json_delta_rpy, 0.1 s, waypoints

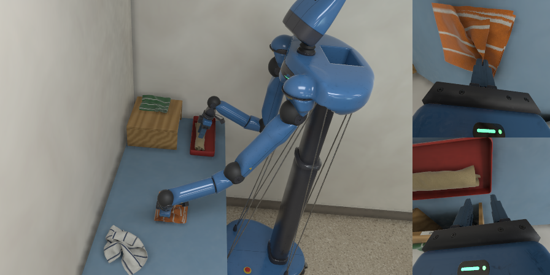R 443 -259 983, 26 0 -97, -9 100 -2, 42. L 580 277 885, 2 -47 -88, 6 88 -47, 2. Base. Camera 471 1508 2245, -3 -81 -59, -100 -3 9

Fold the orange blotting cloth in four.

{"right": {"position": {"x": 0.8, "y": -0.5, "z": -0.3}, "rotation": {"roll": -0.2, "pitch": -0.3, "yaw": 0.5}}, "left": {"position": {"x": -2.2, "y": 5.9, "z": -6.0}, "rotation": {"roll": 0.0, "pitch": 0.0, "yaw": -5.9}}, "base": {"forward": 0.0, "left": 0.1, "turn_left": 0.0}}
